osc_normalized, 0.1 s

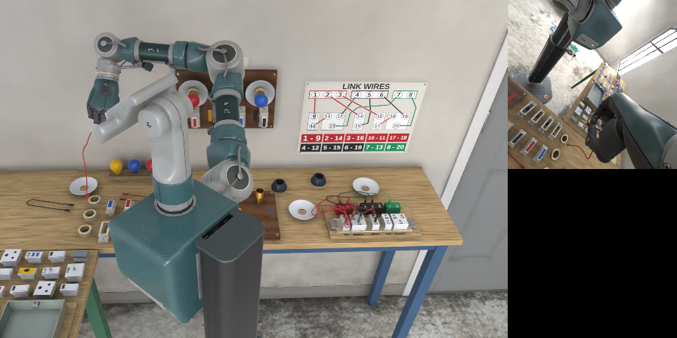R 494 -170 1211, 14 13 -98, -69 72 -1, 0, tips 17 39 107, 19 53 109, 7 45 63, -10 43 56, -22 42 51. Base. Camera -443 419 1916, 46 -63 -63, -79 -61 3

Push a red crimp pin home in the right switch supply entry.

[0.009, 0.001, 0.004, 0.013, -0.021, -0.072, 1.00, 0.000, 0.000, 0.000, 0.000, 0.000, 0.000, 0.000, 0.000, 0.000, 0.000, 0.000, 0.000, 0.000, 0.000, 0.000, 0.000, 0.000, 0.000]
